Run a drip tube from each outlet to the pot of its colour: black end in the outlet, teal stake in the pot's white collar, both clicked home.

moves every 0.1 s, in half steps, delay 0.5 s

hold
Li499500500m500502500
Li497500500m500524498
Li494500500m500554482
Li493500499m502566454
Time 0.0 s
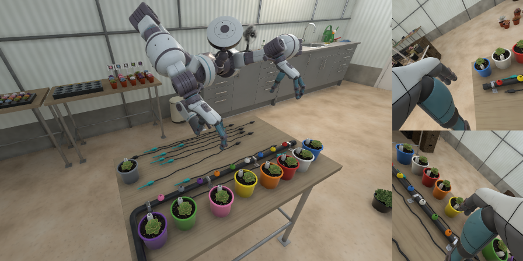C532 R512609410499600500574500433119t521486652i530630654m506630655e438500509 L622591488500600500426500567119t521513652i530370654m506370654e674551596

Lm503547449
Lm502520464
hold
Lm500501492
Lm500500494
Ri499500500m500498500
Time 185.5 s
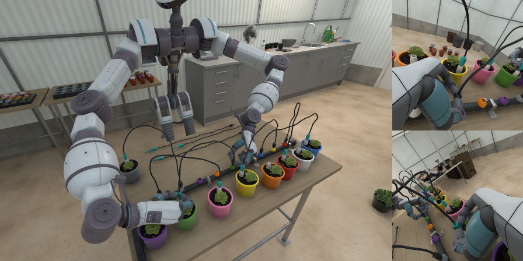C532 R480629351531552580592506461000t523544633i528572636m508556578e395573414 L539642404433566467455500589000t526457633i527428635m509444578e624568534

hold
hold
hold
R500514502
hold
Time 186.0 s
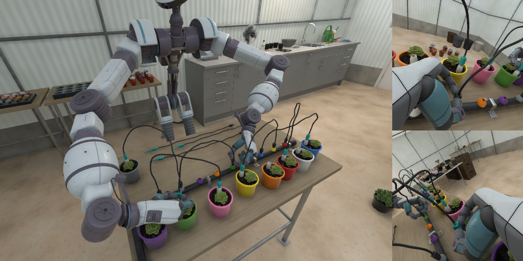C532 R480630351531554578592504461000t523544633i528572636m508555578e394572413 L539642404433566467455500589000t526457633i528428636m509444578e624568534

hold
hold
hold
hold
hold
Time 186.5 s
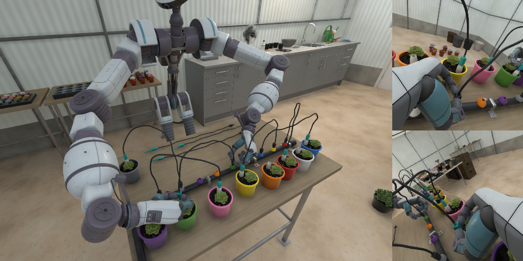C532 R480630351531553579592505461000t523544633i527572636m508556578e394572413 L539642404433567467455500589000t525456633i528428636m509444578e624568534

R500508502t503515492i502485491 L500506500t502485492i502515491
R500504500t500501499i500498499 L500502500t500499499i500502499
R500502500t500499500i501500500 L500502500t501501500i501500500
R500500502i500501500 L500498500i501499500
R501490504t500499500i500501500 L500488500t500501500
R501478506i500501500 L500478500t500501500i500499500e505476495
R503468506t501496499i500504499m499500500 L500470500t500504499i500496499
R503470506t502493500i500507499m500499506 L500472500t500507500i499492499m500501506
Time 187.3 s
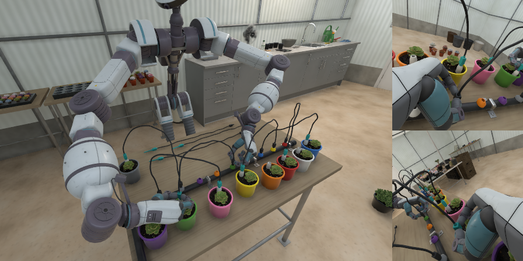C532 R480629351531553579592505461000t522544633i527572636m508556578e394572413 L539641404433567467455500589000t524457633i527428636m509444578e625568534

R503486504t502495500i499505499m500498509 L500486500t500505500i499494499m500500507
R500498502t501498501m500498509 Lt500501501i499498500m500500507
Rm500500508 Lt499499500m500500507
Rt500501500m500501506 Lm500501506
Lm500501505
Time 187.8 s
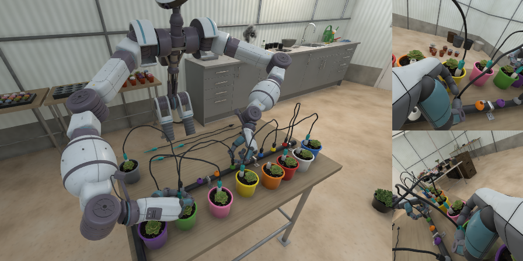C532 R481625352531552580592506461004t522541633i527575636m508556578e391570414 L539637404433567467455500589004t525459633i528425636m509444578e626564534

Lm500500503
hold
R500504500 L500504500
hold
R498504500
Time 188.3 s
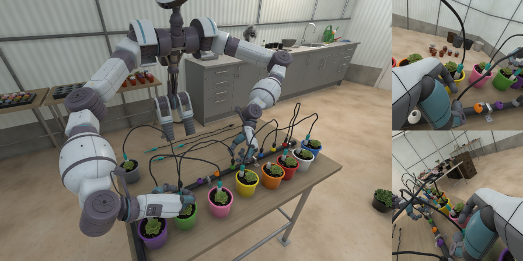C532 R481623352531552580592506461010t524536633i526580635m508554591e390570414 L539635404433567467455499589010t524463633i526420636m509445590e626562534

hold
hold
hold
R502502500t500503500i500497500 L493502497t500497500i500504500
R504502499t500504500i500496500 L487504494t500496500i500505500
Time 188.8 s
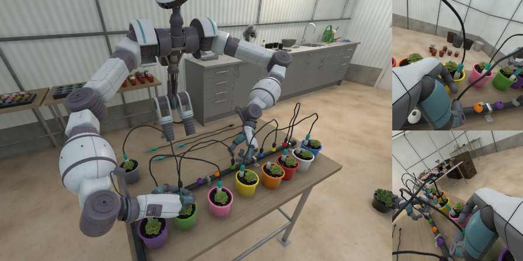C532 R481623352531552580592507461010t524537633i526580635m508555592e391570414 L539635404433567467455499589010t524463633i526420636m509445593e626562534

R504502501i500495500 L489504494i500505500
R502504500t500503500i500495500 L495504497t500497500i500505500
R500504500i500495500 Li501505500
R500504500t500503500i500495500 L500504502t500497500i501505500
R498506500t500503500i500495500 L505506503t500497500i501505500
R498508500t500504500i500495500 L507508505t500496500i500505500
R498512500t500504500i501495500 L505512503t500496500i500505499
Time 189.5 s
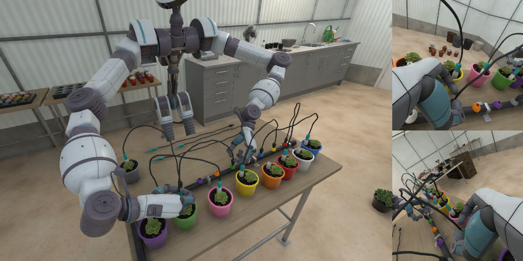C532 R481623352531552580592507461005t524540633i526576635m508555592e391570414 L537636403433567467455499589004t524460633i526425636m509445593e625563532

R500514500t499504500i501495500 L502518502502500500500t500496500i501505499
R500520500t499501500i500501500 L500524498t499496500i500501500
R502522500t500510495i502491495m500500499 L501528496t500496498i501504497
R502526498t501520489i504481488m500499496 L502534498t501486493i503514491m500500497
R502522498t502526484i505475482 L502536498t502477487i505522485m500501496
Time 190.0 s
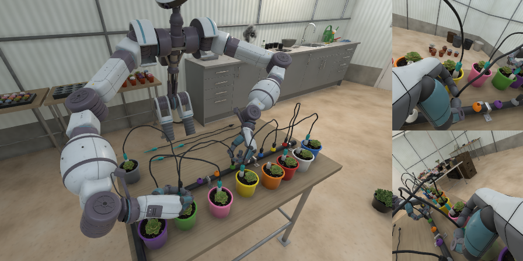C532 R481624352531552580592506461000t525544633i527569636m508555592e391570414 L538636403433567467455499589000t524456633i528432636m509445593e625564533

R502524498m500500496 L502538500t503474485i506525483
R500526498i505477484m500500496 L502534498m500500496
Ri505478485m500500496 Li505524484m500500496
R499524496m500500496 L502530500t502477488i505522486m500500496
R499512496m500500496 L502518500t501480490i504520488m500500496e502500502
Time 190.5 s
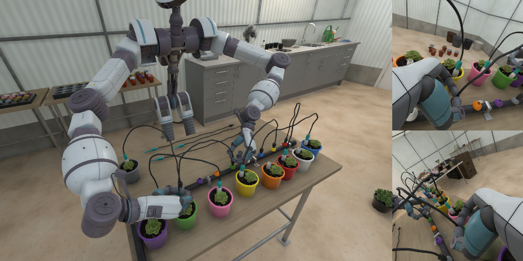C532 R481626353531552580592506461000t527547632i529566634m508554591e392571414 L537637403433567467455499590000t526455632i528434634m509445592e625565532

R499502494e491490497 L504504499e505492503
R499500494m500500497 L504500499m500499497e505494503
Li504519488e501498504
R500502500m500501498 Lt501483491i503517490
Lt501485493i503514492
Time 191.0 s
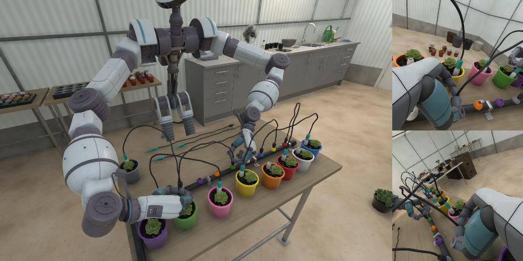C532 R481626353531552579592505461000t527548631i528565633m509554584e393571414 L537639403433567467455500589000t526454631i528434634m509446585e624566532

Rm500501499 Lt500487494i502513493m500500501
hold
Lt500487494i502512493m500500499
L502504500m500499498
Ri505478485 Lm500499497
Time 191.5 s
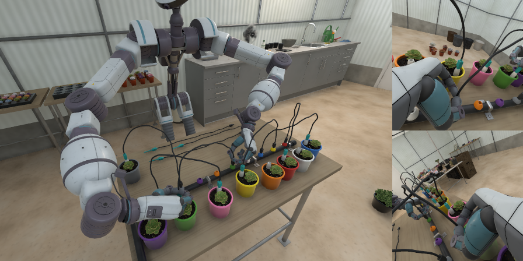C532 R481625352531552580592507461000t527549631i528564634m509554580e391570413 L538638403433567468455499589000t526454632i528435635m509445581e625564532

Lt500486493i502513492
Lt501483491i503516490
hold
Ri505477484 Lt501482491i504517490m500500501
Lt501482490i504517489
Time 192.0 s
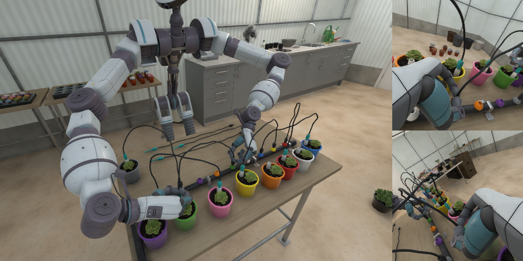C532 R481625352531552580592506461000t527549631i528564634m509555579e391570413 L538638403433567467455499589000t526455633i529435635m509445581e625564533

Rt501521487i504481486m500500501 Lt501484492i503515491m500501502
R500502500t499508495i501494495m500499506 L500504500t500494496i501503496m500501506
Rt497492501i498511500m500500507 L500502500t499506499i499489499m500500507
Rt497486503i498517501m500498508 Lt498510501i498484500m500500508
Rt498485503i498516501m500500503 Lt498512501i497484501m500500507
Rt499488502i499509501m500499505 Lt499510502i499493501m500501506
Rt500497499i500502500m500501505 Lt500503500
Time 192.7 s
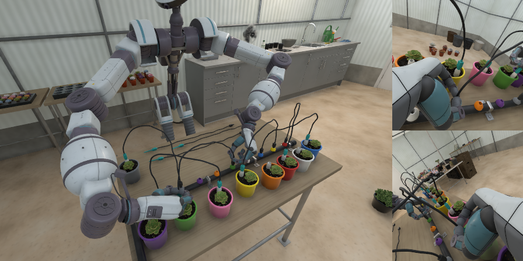C532 R481625352531552580592506461000t527549632i528564634m509555580e391570413 L538638403433567467455499589000t526455633i528435635m509445581e625564533

Rt500501499 Lt500499500i500501500
Rt500503499i500499500
hold
hold
hold
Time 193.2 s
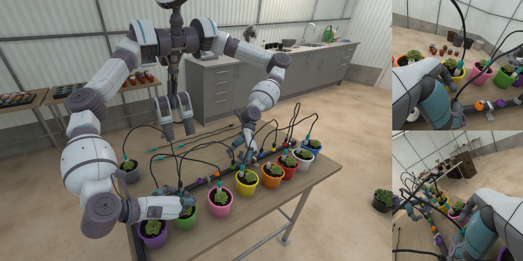C532 R481625352531552580592507461015t524533634i526582635m509554590e391570413 L538638403433567467455499589015t524467633i526418635m509446592e625564533

L500500502
hold
L500500500
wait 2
R492480475497502505500t500497500i499503500 L513484508t500499500i500501500
R484456454493504509500t500496500i499504500 L527468518502500498500i500502499
R487418458486506514500 L534458535504500489500t501493497i501507497m500500497e526432520
R497400484483508521500 L529466554509500480500t500501500i500500501m499500500
R504382501481510521500e427418500 L522474569512500476500t501496499i501504499m500500498
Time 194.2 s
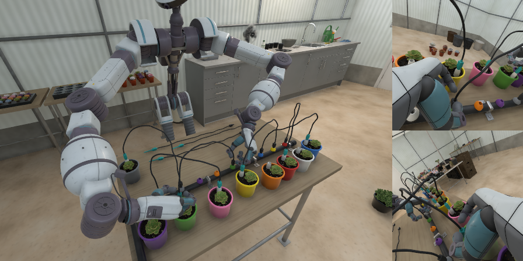C532 R481625352531552580592507461012t524535633i526582635m509555593e391570414 L538638403433567468455499589013t524465633i526418635m509446593e625564533

R508376509481510521500e436416503 L514482581514500475500t500502502i500497502m500500502
R509380519483510521500e442418506 L506492586516502475500t500501501m500500501
R513390528484512523500 L507500588516502473500i499497501
R514400544480512526500 L508498586516502473500
R513418565476514528500 L510502585516502473500e509468529
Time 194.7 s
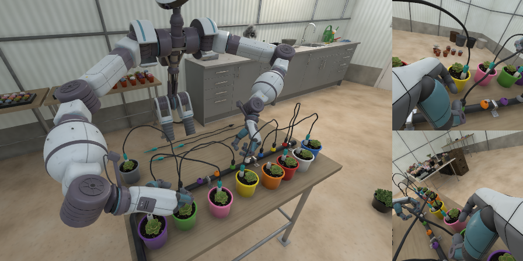C532 R479609345528562574588514455018t524532633i525585635m509555593e387561411 L545631411440574469454500589008t524462632i526422634m508446592e630554537

R510444585476514528500 L514504585516500473500e509470527
R510462596476514528500 L520508582514500473500e506474525
R510488606477512530500 L529516578516502473500
R511502612477512530500 L538522571516502473500
R509516616477514530500e482472511 L545526563516500473500
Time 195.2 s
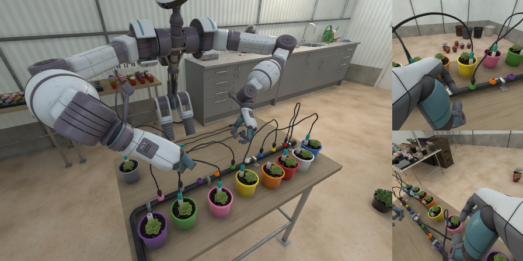C532 R482582352519578560580523444018t524532633i525586635m509555593e373541413 L548630433458588479455499589010t524463633i526420635m508446593e633542546

R509526616479514530500e496476503 L550532558516500473500
R505534615479512530500e509482494 L554532554514500473500
R503546613479512530500e524490486 L556534553514500473500e503510530
R500550609479512530500 L554530558514500473500e503518540
R500554606479512530500 L551522562516502473500
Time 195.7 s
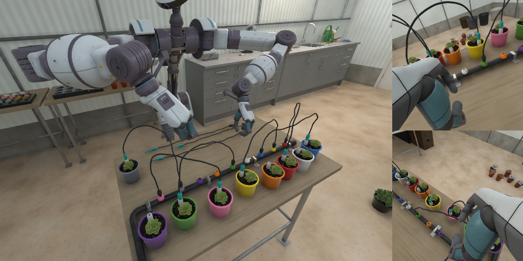C532 R484577376504591540565528429018t524532633i525586635m509555593e361529419 L557633453479597490455500589010t524463633i526420635m508446593e635537554

R495564602479512530500 L544518570516500473500
R492572599478512528500 L538514571514500473500e498516535
R489578593480512528500 L537512573514500473500e497522543
R486582587481512530500 L533510576515500471500
R485586582481512530500e620534464 L531506578515500471500
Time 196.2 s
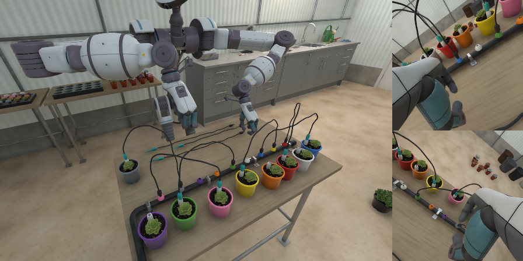C532 R484587404484596522548527417018t524532633i525586635m509555593e363525417 L571641467501600501454500589010t524463633i526420635m508446593e636538562

R485594578482512527500e634514465 L529504578516500473500e494520539
R482594574482512527500e653490470 L529502578514500473500
R480596572482510527500e673482479 L526504581514500473500e493524542
R479594570480510528500e685496491 L525504579515500471500e494526536
R479598568480512528500e677536505 L525506577515500471500e492524528
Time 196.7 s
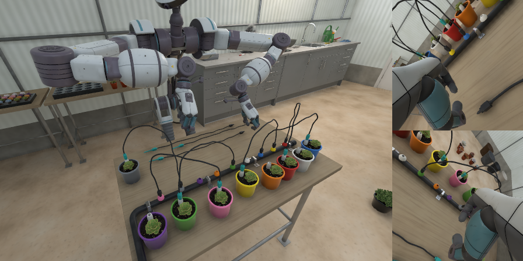C532 R481605427464593508533521408018t524532633i525586635m509555593e383530409 L582644486525596512455500589010t524463633i526420635m508446593e636542572

R481594566482512527500e678550519 L523506567516500473500e495520517
R482592562484512525500e678544533 L518508556514500473500e494526511
R488578547483510521500e657532539 L510518537512500476500
R495562529487508518500e618526537 L505524517511500480500
R498538514494504511500e567518523 L499520504508500488500
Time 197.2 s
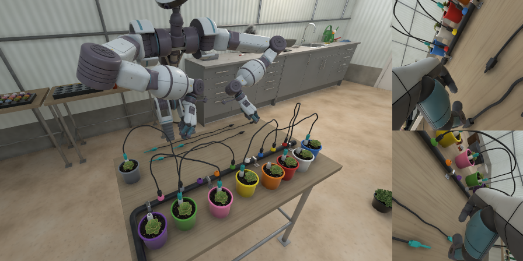C532 R476628445445583498520511403018t524532633i525586635m509555593e420530402 L591644507546585524455500589010t524463633i526420635m508446593e635546583

Re526506510
hold
hold
hold
L502502500
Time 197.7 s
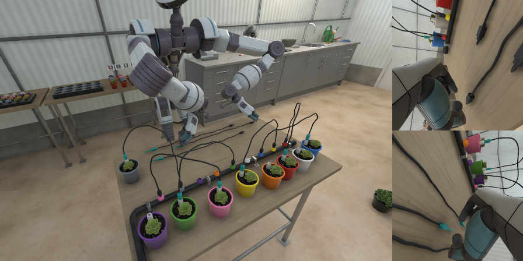C532 R472647457430571493511500401018t524532633i525586635m509555593e459541408 L595648517562572531455500589010t524463633i526420635m508446593e633553583

hold
R502500498 L504500497
R502500498
L502500500
hold
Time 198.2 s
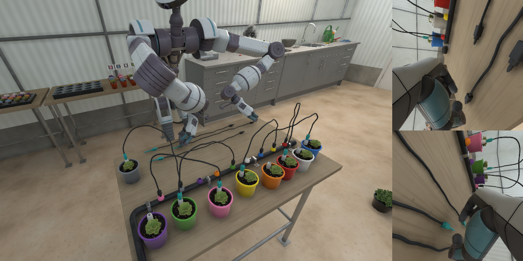C532 R472648457430571493510500401018t524532633i525586635m509555593e463541410 L594648517563571532455500589010t524463633i526420635m508446593e633555580

hold
hold
R502504502500490500500 L500504502500502498500
R505508503500478500500 L498510502
R505512505500472500500 L499514504500502500500
R505512503500474500500 L499514504500502500500
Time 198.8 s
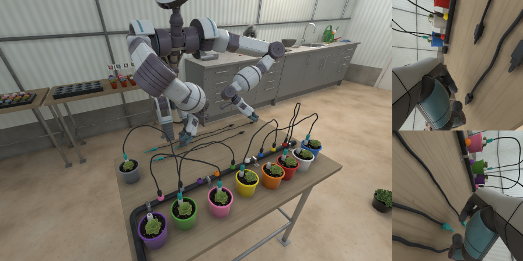C532 R472648457430571493510500401018t524532633i525586635m509555593e463541409 L595648517563571532455500589010t524463633i526420635m508446593e633555581

R502518502500484500500 L498520502
R500526502 L498526500500502500500e496518501
R500528500e509518507 L500528498e495520505
R500524500e507514507 L500524500e493518507
R502514500 L500514500
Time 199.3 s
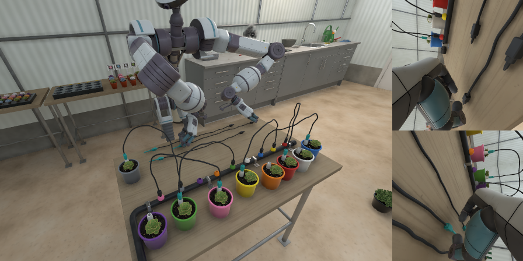C532 R473650457431571483524500403018t524532633i525586635m509555593e466541411 L595650518564571531456500590010t524463633i526420635m508446593e633556580

hold
hold
hold
Ri500499500
Rt500503500i500497500 Lt500495500i500503500
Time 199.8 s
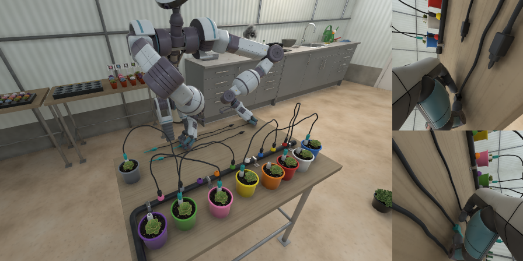C532 R473656457432571480529500404018t524532633i525586635m509555593e470544413 L595656517564570531457500590010t524463633i526420635m508446593e632559580

R500500498500500498500t500505500i500495500 L500500502500500502500t500494500i501504500
R500500498502500498500
R500500500502500498500i500495500 L500500502500500502500i501505500
Ri500495500 Li500504501
Rt500501500 Lt500498500i500504500
Rt500502500i500495500 Lt500497500i500505500
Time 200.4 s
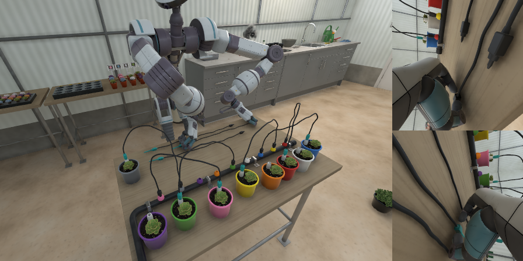C532 R473656457432571480529500404016t524533633i525584635m509555593e470545413 L595656517564571530457501590008t524461633i526420635m508446593e632560581

Rt500503500i500495500 Lt500500499i500502499
Rt500503500i501495500 L500502500500500502500t501496497i501505497m500500497
R498502500t500503500i501495500 Lt501492495i502508495m500501496
Rt500503500i500495500 Lm500500496
Rt500504500i500495500 Lt501491497i502509497m500500496
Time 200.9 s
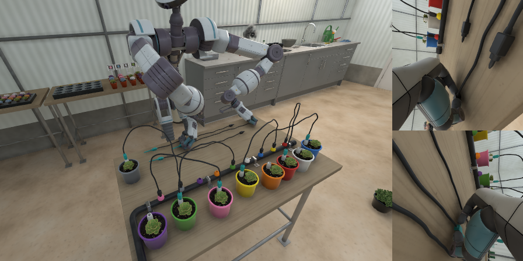C532 R474656457434572480529500404009t524537633i526578635m509555593e469545413 L595655518563571530457500590001t524457634i527425635m508446593e632559582

Rt500501499i500499499 Lt501492497m500500496
R498498500500500498500t501506496i501494496m500500497 L500500500t502489495i502512495m500500496
R502480498501502492500t502514492i503486491m500499496 L500490500498500502500t503481490i503519489m500500496
R510454496500504486500t503521489i504480487 L502478500495500507500t504476486i504523485m500500496
R531428491498508478500t502516492i503483490m500500496e473436482 L506470499492500513500t504477487i504522486m500500496
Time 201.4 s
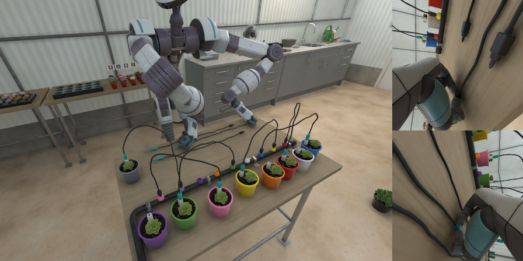C532 R474656457434572480529500404002t524541634i527573635m509555593e469544413 L595656518563572530457500590000t524456632i527427634m508446588e632559582

R549414488499510472500t502513495i503485493m500500496e469426483 L509474494491500520500t503479489i503520488m501500496
R562406483499512468500m500500496e465420484 L522478484490500522500t503483492i503517491m501500496
R564408485499512468500t501511495i497488493m500500496e461428484 L530480473488500522500t502487494i502513493m500499497
R566408483499512468500t502514493i498485491m500500496e468424493 L538476463488500522500t503486493i502515492m500498499
R566408481499512468500t503517492i500483489m500500496e487398504 L542478460488500522500t503483491i503517490
